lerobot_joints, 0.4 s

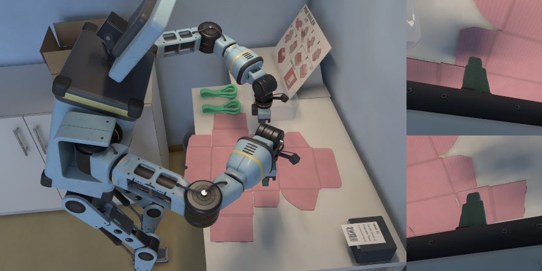R joints 101 28 -82 87 80 -91 57, 545 -136 138, 0 1 -100, 1 -100 -1, 0. L joints 108 34 -103 83 88 -73 51, 559 204 74, 1 -1 -100, 2 -100 1, 0. Torso joints 438. Base. Camera 429 -1000 1172, -7 72 -69, 100 4 -5
{"right_j1.pos": 101.3, "right_j2.pos": 28.0, "right_j3.pos": -82.4, "right_j4.pos": 86.7, "right_j5.pos": 79.6, "right_j6.pos": -91.0, "right_j7.pos": 57.4, "right_grip.pos": 0, "left_j1.pos": 107.9, "left_j2.pos": 33.7, "left_j3.pos": -103.1, "left_j4.pos": 82.9, "left_j5.pos": 87.6, "left_j6.pos": -73.0, "left_j7.pos": 51.2, "left_grip.pos": 0, "t1.pos": 437.9, "forward.pos": 0.0, "left.pos": 0.0, "turn_left.pos": 0.0}

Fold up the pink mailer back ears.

{"right_j1.pos": 93.1, "right_j2.pos": 19.4, "right_j3.pos": -84.7, "right_j4.pos": 74.7, "right_j5.pos": 72.2, "right_j6.pos": -83.0, "right_j7.pos": 54.9, "right_grip.pos": 0, "left_j1.pos": 103.2, "left_j2.pos": 31.7, "left_j3.pos": -103.6, "left_j4.pos": 79.1, "left_j5.pos": 84.8, "left_j6.pos": -69.3, "left_j7.pos": 50.5, "left_grip.pos": 0, "t1.pos": 437.8, "forward.pos": -0.1, "left.pos": -0.1, "turn_left.pos": 0.0}
